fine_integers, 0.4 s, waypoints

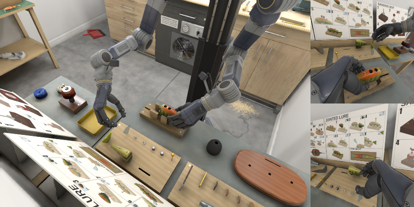R 592 -105 996, 0 70 -71, 100 1 0, 36, tips 15 21 124, 21 72 125, 4 72 125, -12 73 122, -27 75 109. L 416 41 943, -5 -69 -72, -100 5 1, 38, tips 15 -20 125, 21 -73 126, 4 -73 126, -12 -72 122, -28 -70 109. Base. Camera 878 237 1569, -56 -35 -75, -55 84 2
59247,-10469,99635,-17576,-17672,-7227,3621,1519,2124,12405,2098,7243,12529,411,7247,12522,-1241,7288,12172,-2739,7516,10947,41569,4116,94316,17218,-18075,6736,3840,1544,-1963,12465,2121,-7316,12608,381,-7290,12557,-1238,-7187,12197,-2779,-7046,10947,0,0,0

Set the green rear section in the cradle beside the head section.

65350,-7175,98249,-17918,-17876,-7007,3592,1532,2098,12410,2094,7249,12528,407,7243,12540,-1245,7284,12175,-2732,7503,10947,43765,7586,99692,17242,-17843,6999,4653,1553,-1572,12458,2111,-7838,12601,387,-7651,12552,-1238,-7730,12192,-2774,-7930,10938,-20,-15,0
